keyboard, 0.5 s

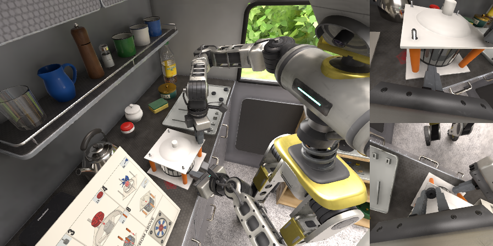R 13 519 499, 0 100 0, 27 0 -96, 23. L -17 611 401, -61 50 61, 71 1 70, 0. Base. Camera 1491, -5 66 75, 100 8 0

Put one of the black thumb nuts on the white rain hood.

R> s1 e59 x22
